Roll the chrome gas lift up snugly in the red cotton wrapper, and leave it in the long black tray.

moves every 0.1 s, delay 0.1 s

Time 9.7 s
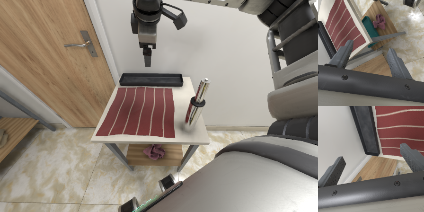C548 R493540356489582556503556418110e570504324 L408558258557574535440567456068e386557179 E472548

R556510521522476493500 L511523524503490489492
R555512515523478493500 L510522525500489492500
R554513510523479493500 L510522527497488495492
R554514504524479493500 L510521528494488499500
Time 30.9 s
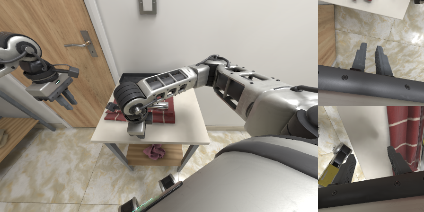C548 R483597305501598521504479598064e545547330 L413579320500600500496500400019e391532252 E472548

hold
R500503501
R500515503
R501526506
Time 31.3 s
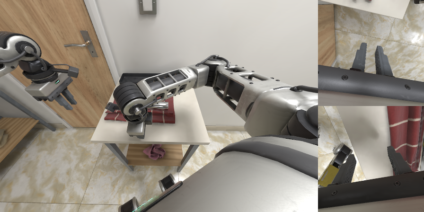C548 R483598305501598521504479598064e546547330 L413579320500600500496500400019e391532252 E472548

R501516512
R501499519
R501490523
R501488524
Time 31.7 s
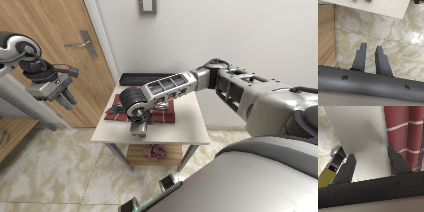C548 R484603311501598521504479598064e549549329 L413579320500600500496500400019e391532252 E472548

R500490525
R500494526
R501496527
R501498528
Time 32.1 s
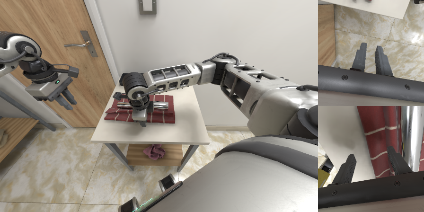C548 R484600322501598520504480598064e553545330 L413579320500600500496500400019e391532252 E472548

R501500528
R501501527
R501503526
R501506526
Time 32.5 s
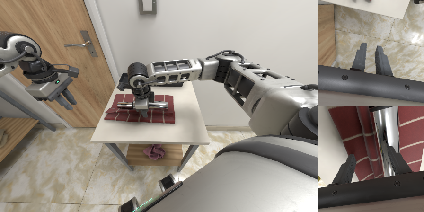C548 R484599334501598520504480598064e556544330 L413579320500600500496500400019e391532252 E472548

R501512525
R501515524
R501509520
R500495520
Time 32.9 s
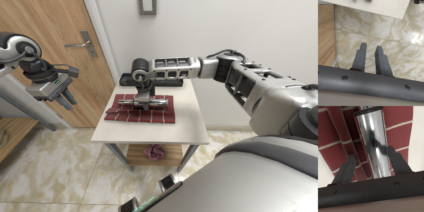C548 R485602346501598521504479598064e556544330 L413579320500600500496500400019e391532252 E472548

R500486521
R501486522
R501489523
R501492524
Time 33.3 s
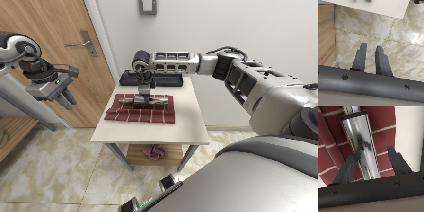C548 R485598355501598520504480598064e556542330 L413579320500600500496500400019e391532252 E472548

R500495525
R500498525
R501499526
R501500526
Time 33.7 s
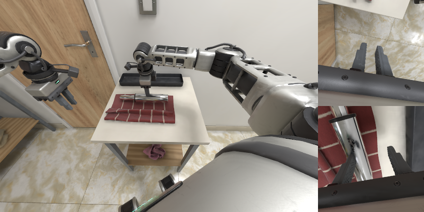C548 R486595366501598520504480598064e553540331 L413579320500600500496500400019e391532252 E472548

R501502526
R500502524
R500493518
R500484507
